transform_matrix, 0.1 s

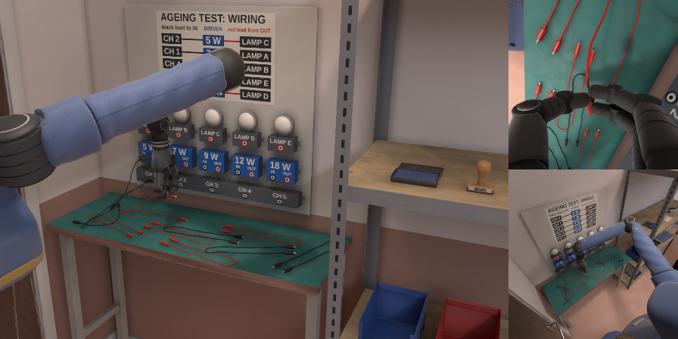R 779 -116 119, 5 -5 -100, 98 21 4, 0, tips 0 -16 159, 15 2 160, -15 10 161. Base. Camera -707 -1166 817, 86 41 -32, 43 -90 0
matrix: -0.206 0.977 0.047 0.779 0.977 0.208 -0.048 -0.116 -0.057 0.036 -0.998 0.119; gripper: 0.000; thumb: 0.000 -0.016 0.159; index: 0.015 0.002 0.160; middle: -0.015 0.010 0.161
base: 0.000 0.000 0.000

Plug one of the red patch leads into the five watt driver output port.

matrix: -0.572 0.818 0.057 0.774 0.819 0.573 0.002 -0.072 -0.031 0.048 -0.998 0.155; thumb: 0.000 -0.004 0.152; index: 0.015 -0.006 0.155; middle: -0.015 -0.002 0.155
